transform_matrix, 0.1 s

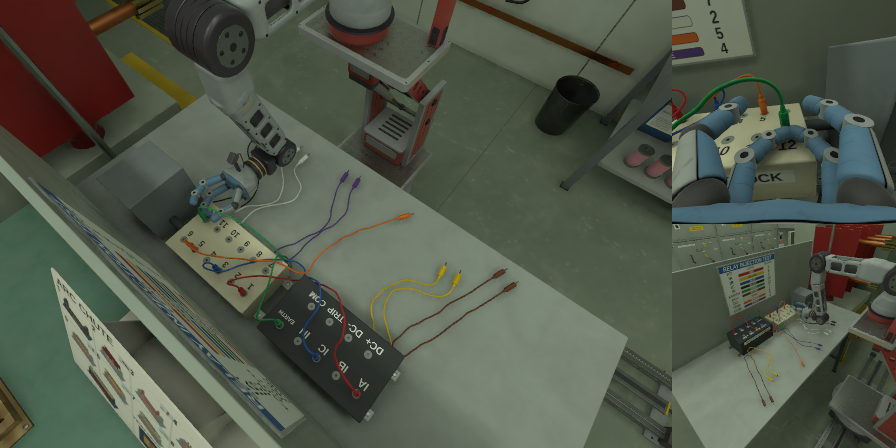R 745 3 100, 100 0 0, 0 -100 -9, 61, tips 19 -48 147, 18 29 147, -18 11 144, -18 3 140. Base. Camera 862 500 830, -36 -28 -89, -64 77 1
matrix: -0.001 -0.003 1.000 0.745 -0.090 -0.996 -0.003 0.003 0.996 -0.090 0.001 0.100; gripper: 0.061; thumb: 0.019 -0.048 0.147; index: 0.018 0.029 0.147; middle: -0.018 0.011 0.144; ring: -0.018 0.003 0.140
base: 0.000 0.000 0.000

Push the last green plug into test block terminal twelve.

matrix: -0.003 -0.002 1.000 0.744 -0.092 -0.996 -0.002 0.003 0.996 -0.092 0.003 0.101; gripper: 0.060; thumb: 0.018 -0.047 0.146; index: 0.018 0.028 0.147; middle: -0.018 -0.022 0.122; ring: -0.018 0.031 0.117
